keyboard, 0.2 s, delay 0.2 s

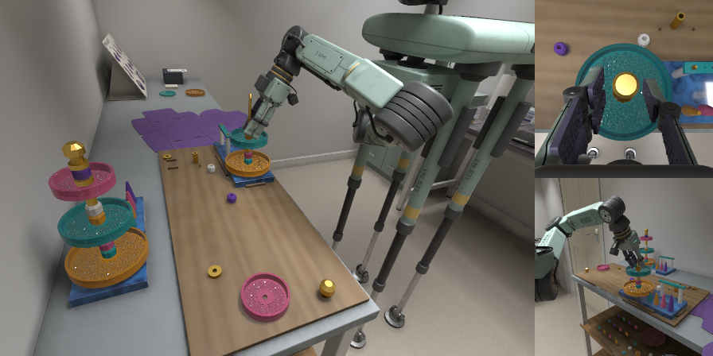R -28 286 720, -47 86 -19, -38 -1 93, 40. Base. Camera 450, 4 53 85, 100 -7 0

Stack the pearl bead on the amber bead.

> a27 r13 s8 i2 l6
